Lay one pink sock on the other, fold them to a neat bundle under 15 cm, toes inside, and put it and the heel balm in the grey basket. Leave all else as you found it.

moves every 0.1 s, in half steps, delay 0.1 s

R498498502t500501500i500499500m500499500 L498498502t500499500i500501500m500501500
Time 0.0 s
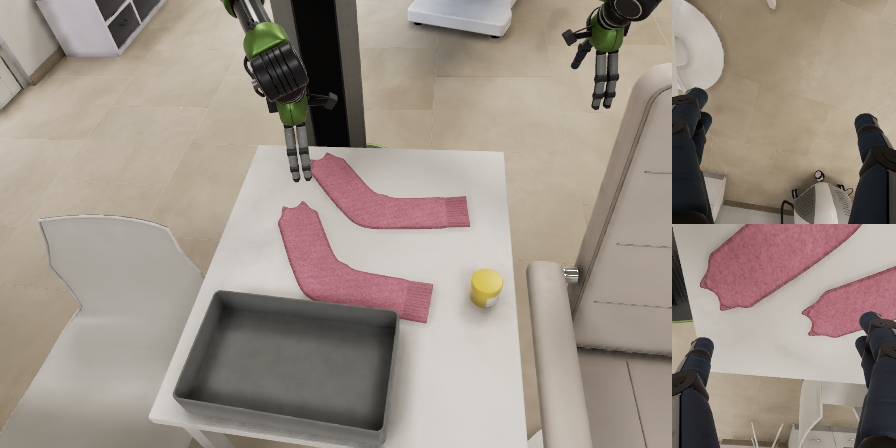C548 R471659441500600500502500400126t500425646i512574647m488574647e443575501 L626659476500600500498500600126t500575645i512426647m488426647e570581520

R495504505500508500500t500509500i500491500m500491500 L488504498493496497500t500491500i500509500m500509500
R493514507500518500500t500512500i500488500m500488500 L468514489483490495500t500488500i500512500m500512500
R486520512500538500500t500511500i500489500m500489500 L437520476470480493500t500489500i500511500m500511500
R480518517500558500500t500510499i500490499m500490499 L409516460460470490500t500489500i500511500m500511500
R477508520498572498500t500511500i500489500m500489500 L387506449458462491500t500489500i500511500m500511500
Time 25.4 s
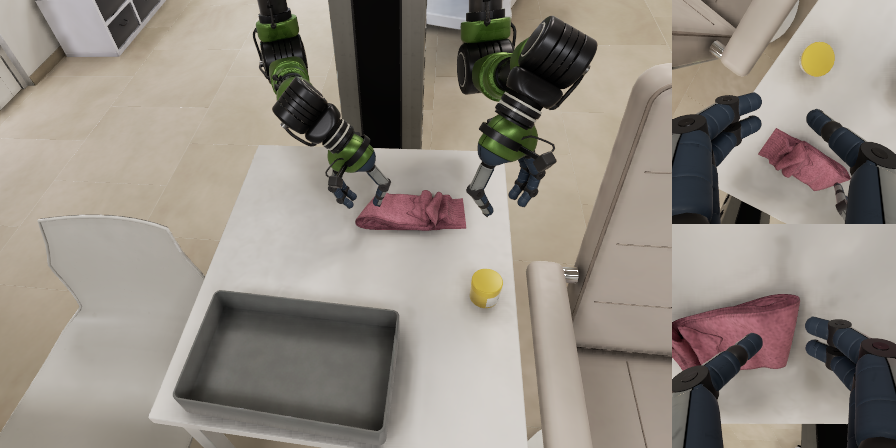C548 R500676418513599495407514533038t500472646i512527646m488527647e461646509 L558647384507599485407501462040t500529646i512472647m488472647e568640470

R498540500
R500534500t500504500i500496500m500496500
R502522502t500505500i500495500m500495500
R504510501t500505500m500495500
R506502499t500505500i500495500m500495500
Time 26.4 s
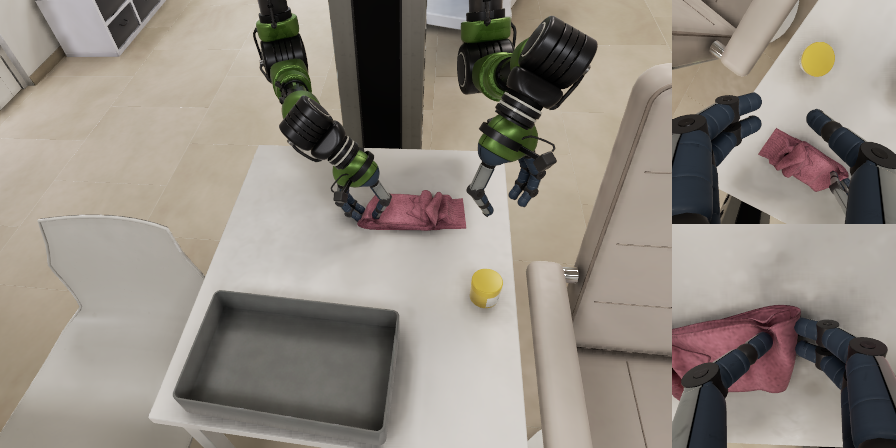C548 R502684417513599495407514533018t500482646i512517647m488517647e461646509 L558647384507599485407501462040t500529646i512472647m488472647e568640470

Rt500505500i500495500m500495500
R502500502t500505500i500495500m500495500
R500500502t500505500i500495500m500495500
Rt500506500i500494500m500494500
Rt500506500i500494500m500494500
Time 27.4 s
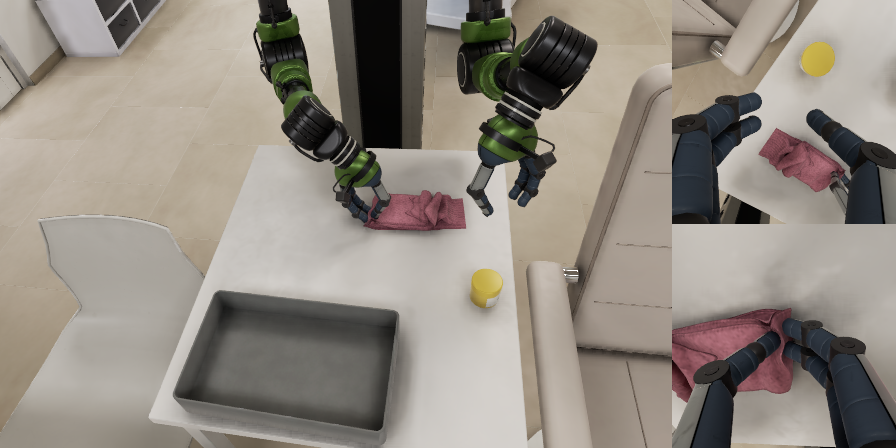C548 R503684417513599495407514533000t500488646i512506648m488505648e461646509 L558647384507599485407501462040t500529646i512472647m488472647e568640470

R522460500500496500500t500520491i500487492m500488493
R528448498498494500500t500528485i500481488m500482489
R534444499498492500500t500527484i500480488m500480488
R542448497498492500500t500526485m500481489
R552458498500490500500i500481489
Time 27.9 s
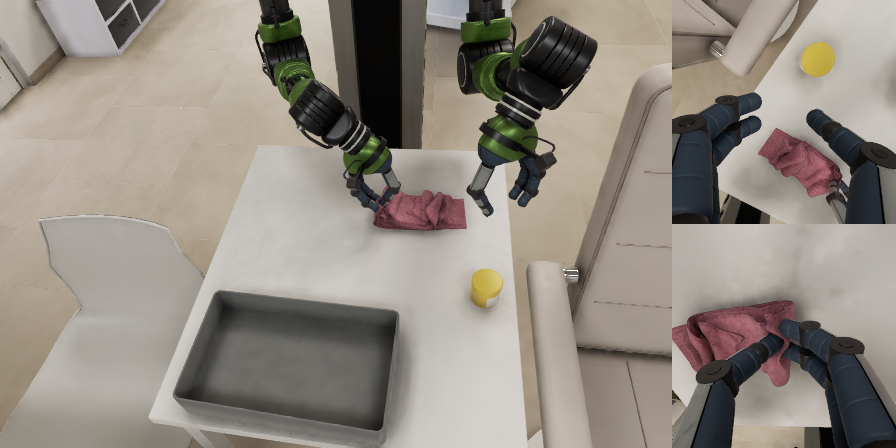C548 R509675416513599495405514529000t500492645i512504647m488504647e463645506 L558647384507599485407501462040t500529646i512472647m488472647e568640470

R562466496500488500500
R570476495498486500500
R574484494498484500500
R576496494498484500500
R574504494498486498500
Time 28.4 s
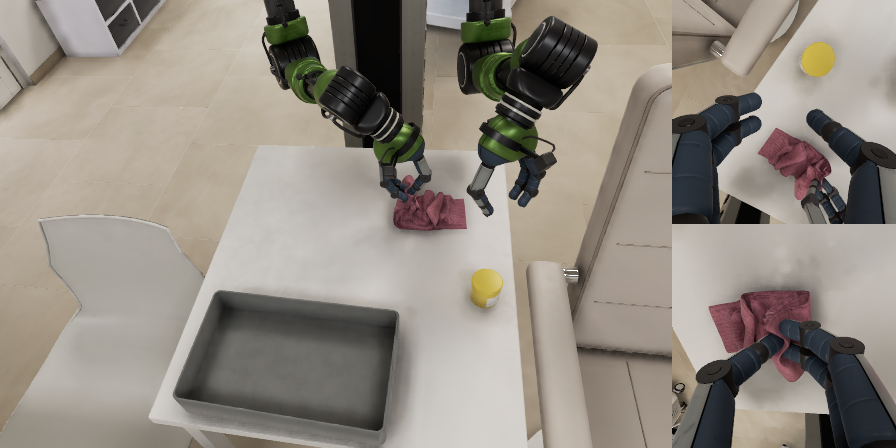C548 R524669415513599495403513519000t500492645i512504647m488504647e468643498 L558647384507599485407501462040t500529646i512472647m488472647e568640470

R568510495498486498500
R560516496498488498500
R556522497498488500500
R554528497498490500500
R552530496498490500500
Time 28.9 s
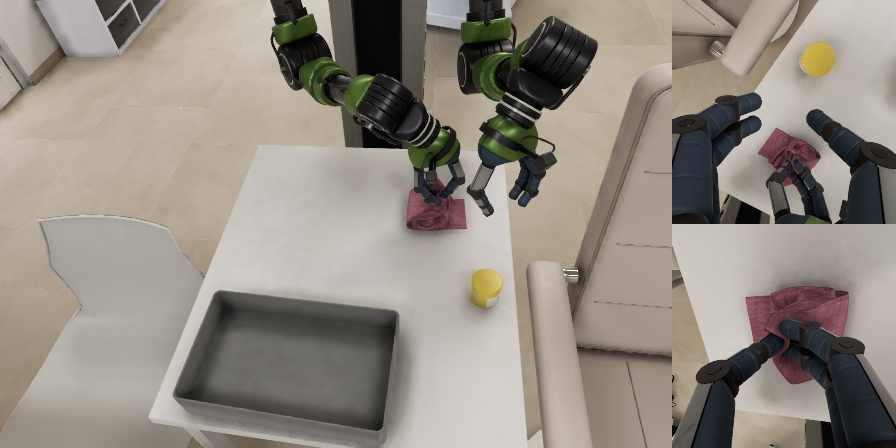C548 R539672413513599495401513508000t500492645i512504647m488504647e475640493 L558647384507599485407501462040t500529646i512472647m488472647e568640471

R548530496498490500500
R540524498498492500500t500521488i500485491m500485491
R528516500t500506495i500499497m500499497
R516506501498498498500t500489500i500514500m500514500
R508502501t500484501i500518501m500518501
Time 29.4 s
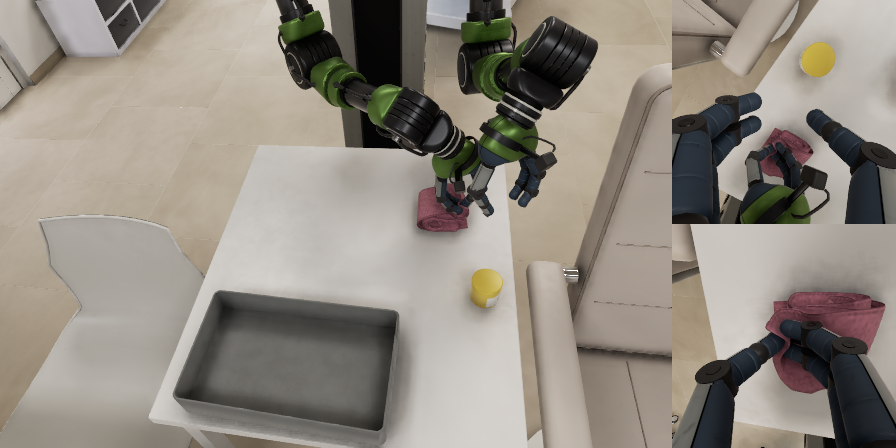C548 R549678412513599495401513503000t500492644i512506646m488505646e480637489 L558647384507599485407501462040t500529646i512472647m488472647e568640471

R506500501t500482502i500519501m500520501
R506500501t500491501i500510501m500511501
R507498503m500505500
R507498503i500499500
R506490501t500501500i500499500
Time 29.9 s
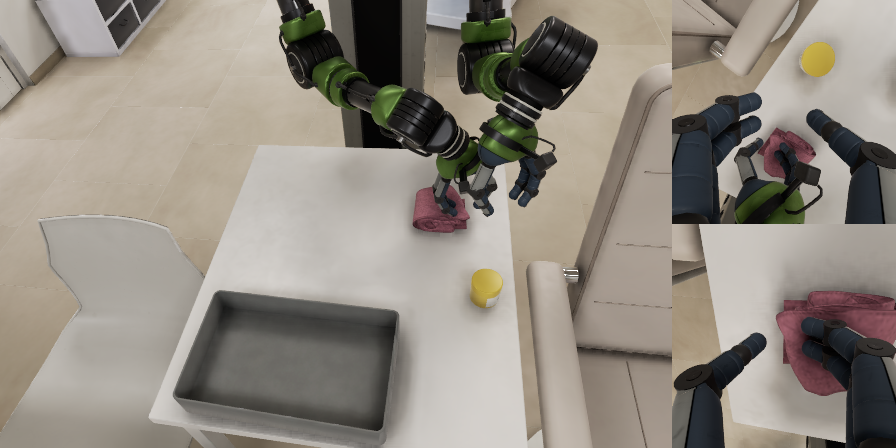C548 R550678412513599495401513502031t500475646i512524647m488524647e481637489 L558647384507599485407501462040t500529646i512472647m488472647e568640471

R504480501
R500464502m500499500
R496452503t500499500i500501500m500500501
R483446505496504499500t500491500i500509500m500508500
R463452508491508495500t500489500i500511500m500510500
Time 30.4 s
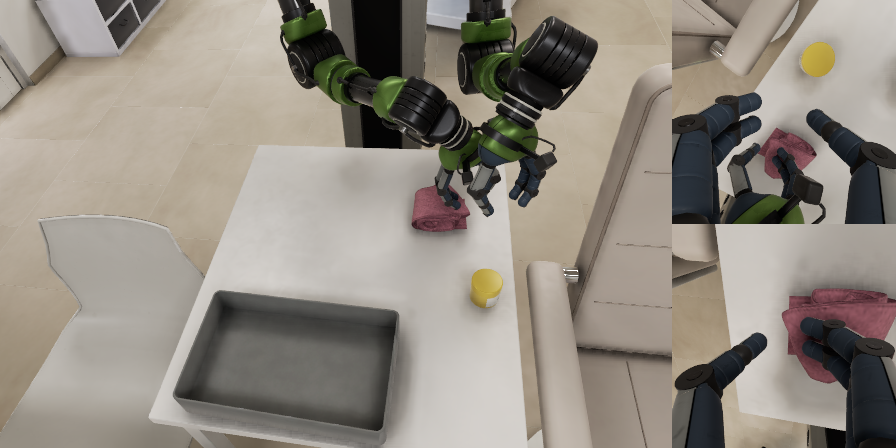C548 R551672412513599495401513502031t500475646i512523647m488524647e481636488 L558647384507599485407501462040t500529646i512472647m488472647e568640471

R439466512485514492500
R419480515480520489500
R409490517477522485500
R406494519477522485500
R415496516479520485500
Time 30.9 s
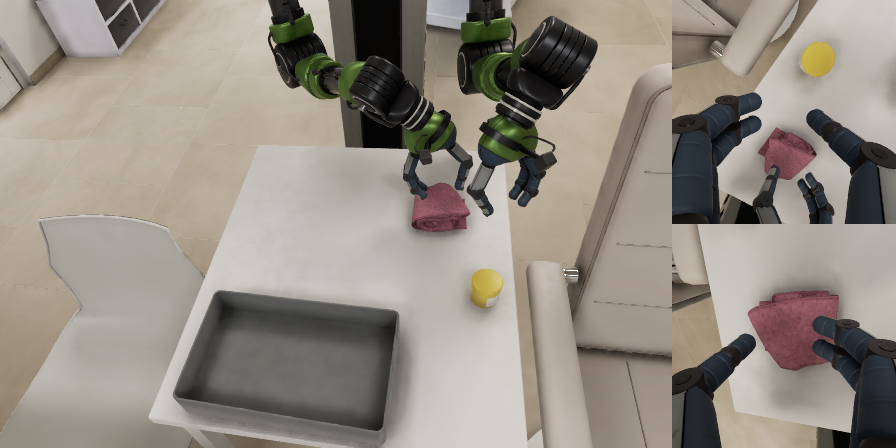C548 R536666414519596479403522513051t500465646i512534647m488533647e472642499 L558647384507599485407500462040t500529646i512472647m488472647e568640471

R429498513484516488500
R453498510489512492500
hold
hold
hold
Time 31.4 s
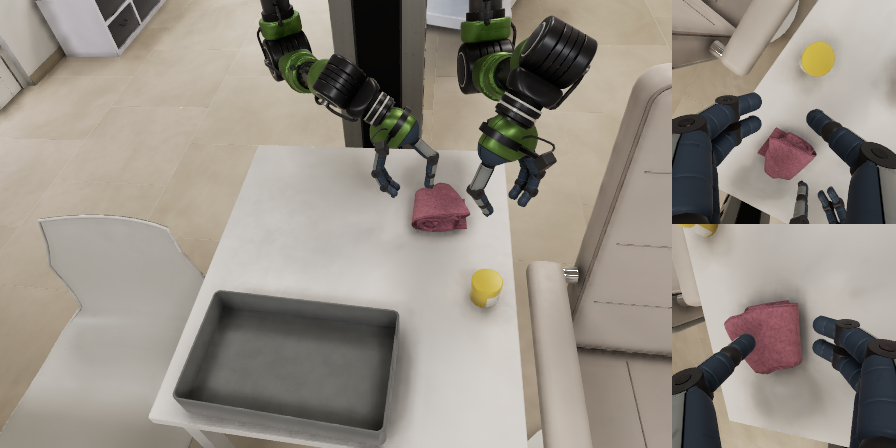C548 R524665416524592468407531520051t500465646i512534647m488534647e463646514 L558647384507599485407501462040t500529646i512472647m488472647e568640470

hold
hold
hold
R512508510500496500500
R525518518500494500500
R530538522500494500500
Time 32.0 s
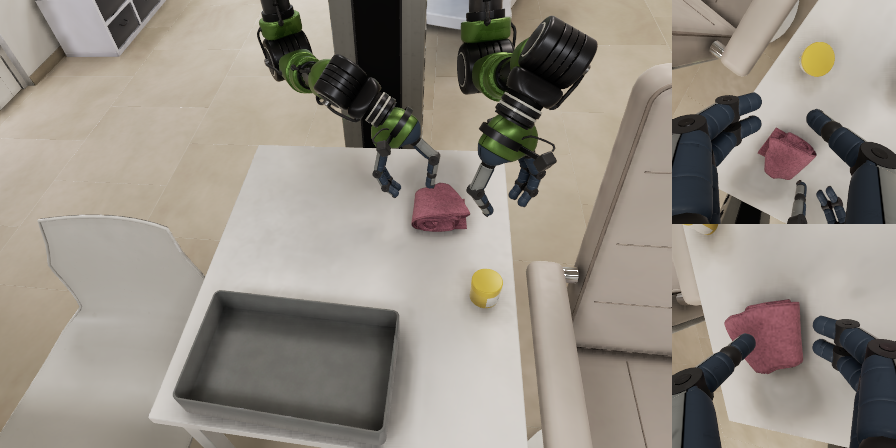C548 R525666417524592468407531519051t500465646i512534647m488534647e463646514 L558647384507599485407501462040t500529646i512472647m488472647e568640470

R523554517500494500500
R514560512
R505554505
R501546504500500500500
R498540502t500504500i500495500m500496500
